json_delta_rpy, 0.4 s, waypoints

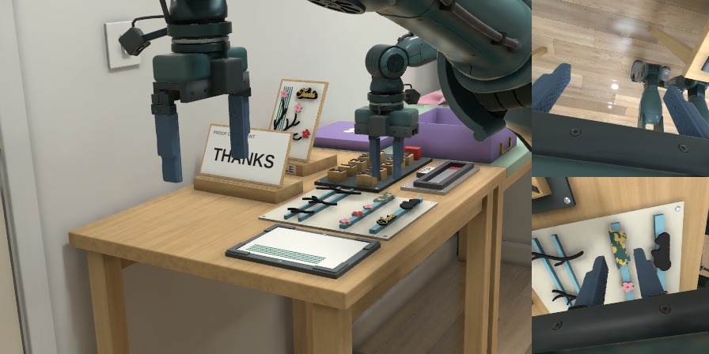R 424 -242 66, 0 0 -100, -100 -6 0, 32. L 354 369 233, 0 0 -100, 0 -100 0, 110. Base. Camera -160 984 420, 56 -79 -26, -82 -57 -4

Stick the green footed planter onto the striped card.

{"right": {"position": {"x": 2.7, "y": -5.2, "z": -4.0}, "rotation": {"roll": 0.0, "pitch": 0.0, "yaw": -2.0}}, "left": {"position": {"x": -0.3, "y": 0.1, "z": -0.5}, "rotation": {"roll": 0.0, "pitch": 0.1, "yaw": 0.0}}, "base": {"forward": -0.1, "left": 0.0, "turn_left": 0.0}}
